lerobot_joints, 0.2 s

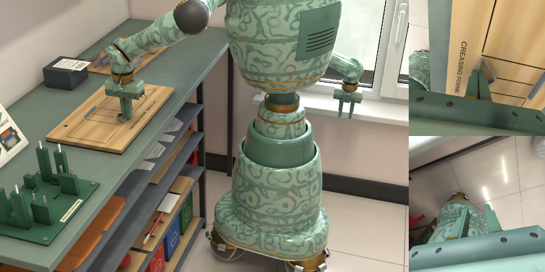R joints 34 -10 142 92 148 79 80, 3 -377 549, 1 1 -100, -87 -50 -1, 30. L joints 94 135 -119 116 97 -70 -52, 95 576 832, 0 0 -100, 82 57 0, 1. Torso joints 310. Base. Camera -1242 1246 1652, 69 -50 -52, -59 -80 -2
{"right_j1.pos": 33.8, "right_j2.pos": -9.6, "right_j3.pos": 141.9, "right_j4.pos": 92.0, "right_j5.pos": 147.9, "right_j6.pos": 79.3, "right_j7.pos": 79.7, "right_grip.pos": 27, "left_j1.pos": 93.9, "left_j2.pos": 135.2, "left_j3.pos": -119.3, "left_j4.pos": 116.3, "left_j5.pos": 96.9, "left_j6.pos": -70.2, "left_j7.pos": -52.5, "left_grip.pos": 1, "t1.pos": 310.3, "forward.pos": 0.0, "left.pos": 0.0, "turn_left.pos": 0.0}

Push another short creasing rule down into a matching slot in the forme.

{"right_j1.pos": 33.8, "right_j2.pos": -9.6, "right_j3.pos": 141.9, "right_j4.pos": 92.0, "right_j5.pos": 147.9, "right_j6.pos": 79.3, "right_j7.pos": 79.7, "right_grip.pos": 27, "left_j1.pos": 93.9, "left_j2.pos": 135.2, "left_j3.pos": -119.3, "left_j4.pos": 116.2, "left_j5.pos": 96.9, "left_j6.pos": -70.1, "left_j7.pos": -52.5, "left_grip.pos": 11, "t1.pos": 310.3, "forward.pos": 0.0, "left.pos": -0.1, "turn_left.pos": 0.0}
